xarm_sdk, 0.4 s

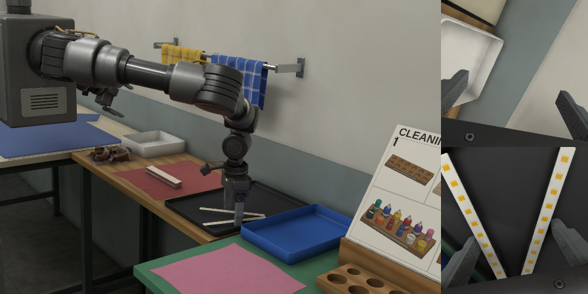R 478 -433 18, 0 0 -100, 37 93 0, 88. L 553 346 197, 86 10 -50, 46 23 85, 110. Base. Camera -409 -1453 598, 61 75 -27, 78 -62 5
right.set_servo_cartesian([477.6, -433.4, 18.3, 179.8, 0.2, 158.1])
right.set_gripper_position(681)
left.set_servo_cartesian([553.4, 346.5, 197.3, 120.1, 8.8, 101.7])
left.set_gripper_position(850)
base.move(0.0, 0.0, 0.0)

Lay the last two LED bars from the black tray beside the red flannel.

right.set_servo_cartesian([477.8, -433.4, 19.1, 179.8, 0.2, 158.1])
right.set_gripper_position(619)
left.set_servo_cartesian([553.5, 346.4, 197.3, 120.1, 8.8, 101.7])
base.move(0.2, 0.0, 0.0)
